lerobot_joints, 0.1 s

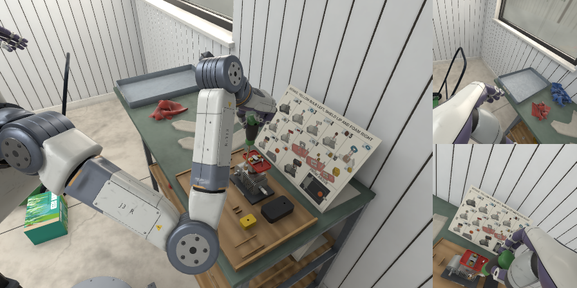R joints -16 58 64 122 51 -105 41, 350 -591 353, 20 3 -98, 63 -77 10, 24, tips 21 28 124, 24 67 125, 6 67 125, -10 43 56, -22 42 50. L joints 47 71 -15 121 80 -73 85, 518 272 437, 25 -72 -64, -91 -41 11, 96, tips 15 12 123, 21 -106 124, 4 -106 125, -13 -107 122, -28 -104 102. Torso joints 789. Camera -219 -630 739, 75 18 -63, 23 -97 0
{"right_j1.pos": -15.8, "right_j2.pos": 58.4, "right_j3.pos": 64.0, "right_j4.pos": 122.0, "right_j5.pos": 50.8, "right_j6.pos": -105.2, "right_j7.pos": 40.6, "right_grip.pos": 25, "right_thumb_x.pos": 21.2, "right_thumb_y.pos": 28.0, "right_thumb_z.pos": 124.4, "right_index_x.pos": 23.5, "right_index_y.pos": 67.1, "right_index_z.pos": 125.5, "right_middle_x.pos": 5.9, "right_middle_y.pos": 67.2, "right_middle_z.pos": 125.0, "right_ring_x.pos": -10.2, "right_ring_y.pos": 43.2, "right_ring_z.pos": 55.5, "right_little_x.pos": -21.9, "right_little_y.pos": 42.0, "right_little_z.pos": 50.4, "left_j1.pos": 47.1, "left_j2.pos": 70.9, "left_j3.pos": -14.8, "left_j4.pos": 121.4, "left_j5.pos": 79.7, "left_j6.pos": -73.0, "left_j7.pos": 85.1, "left_grip.pos": 100, "left_thumb_x.pos": 15.0, "left_thumb_y.pos": 12.0, "left_thumb_z.pos": 123.1, "left_index_x.pos": 21.1, "left_index_y.pos": -105.6, "left_index_z.pos": 124.2, "left_middle_x.pos": 4.0, "left_middle_y.pos": -106.2, "left_middle_z.pos": 125.3, "left_ring_x.pos": -12.6, "left_ring_y.pos": -106.9, "left_ring_z.pos": 121.5, "left_little_x.pos": -28.1, "left_little_y.pos": -104.4, "left_little_z.pos": 102.2, "t1.pos": 789.0}

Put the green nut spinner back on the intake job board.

{"right_j1.pos": -23.7, "right_j2.pos": 52.8, "right_j3.pos": 69.4, "right_j4.pos": 129.4, "right_j5.pos": 45.1, "right_j6.pos": -106.1, "right_j7.pos": 53.7, "right_grip.pos": 10, "right_thumb_x.pos": 20.3, "right_thumb_y.pos": 49.8, "right_thumb_z.pos": 116.5, "right_index_x.pos": 21.9, "right_index_y.pos": 55.0, "right_index_z.pos": 121.5, "right_middle_x.pos": 5.0, "right_middle_y.pos": 57.2, "right_middle_z.pos": 120.6, "right_ring_x.pos": -10.5, "right_ring_y.pos": 42.6, "right_ring_z.pos": 55.8, "right_little_x.pos": -21.3, "right_little_y.pos": 41.6, "right_little_z.pos": 50.9, "left_j1.pos": 47.0, "left_j2.pos": 70.9, "left_j3.pos": -14.8, "left_j4.pos": 121.4, "left_j5.pos": 79.7, "left_j6.pos": -72.9, "left_j7.pos": 85.1, "left_grip.pos": 100, "left_thumb_x.pos": 15.0, "left_thumb_y.pos": 12.0, "left_thumb_z.pos": 123.1, "left_index_x.pos": 21.1, "left_index_y.pos": -105.6, "left_index_z.pos": 124.2, "left_middle_x.pos": 4.0, "left_middle_y.pos": -106.2, "left_middle_z.pos": 125.3, "left_ring_x.pos": -12.6, "left_ring_y.pos": -106.9, "left_ring_z.pos": 121.5, "left_little_x.pos": -28.2, "left_little_y.pos": -104.4, "left_little_z.pos": 102.2, "t1.pos": 789.1}
